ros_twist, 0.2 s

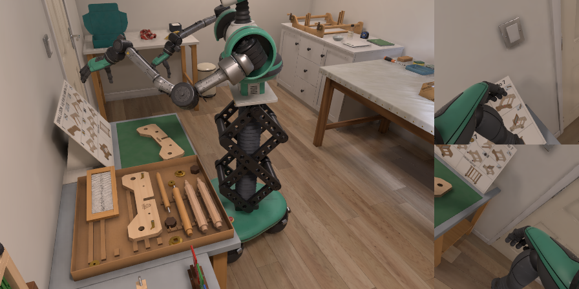R 420 -330 146, 0 1 -100, 96 28 0, 77, tips 15 1 124, 21 93 126, 4 92 125, -12 93 121, -27 91 109. L 664 11 272, 21 -29 -93, -98 -5 -21, 91, tips 15 6 124, 21 -99 125, 4 -101 125, -13 -102 122, -28 -100 105. Base. Camera 281 1338 750, -9 -84 -54, -99 11 0

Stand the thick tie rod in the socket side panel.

right_twist: {linear: {x: 0.000, y: 0.000, z: 0.000}, angular: {x: 0.00, y: 0.00, z: 0.00}}
right_gripper: {position: 0.077}
right_thumb: {thumb_x: 0.000, thumb_y: 0.000, thumb_z: 0.000}
right_index: {index_x: 0.000, index_y: 0.000, index_z: 0.000}
right_middle: {middle_x: 0.000, middle_y: 0.000, middle_z: 0.000}
right_ring: {ring_x: 0.000, ring_y: 0.000, ring_z: 0.000}
right_little: {little_x: 0.000, little_y: 0.000, little_z: 0.000}
left_twist: {linear: {x: -0.117, y: 0.199, z: 0.044}, angular: {x: 0.05, y: -0.29, z: 0.12}}
left_gripper: {position: 0.083}
left_thumb: {thumb_x: 0.001, thumb_y: -0.014, thumb_z: 0.000}
left_index: {index_x: -0.002, index_y: 0.017, index_z: 0.001}
left_middle: {middle_x: 0.000, middle_y: 0.015, middle_z: 0.000}
left_ring: {ring_x: 0.000, ring_y: 0.011, ring_z: 0.000}
left_little: {little_x: 0.002, little_y: 0.005, little_z: 0.005}
cmd_vel: {linear: {x: 0.000, y: 0.000}, angular: {z: 0.00}}
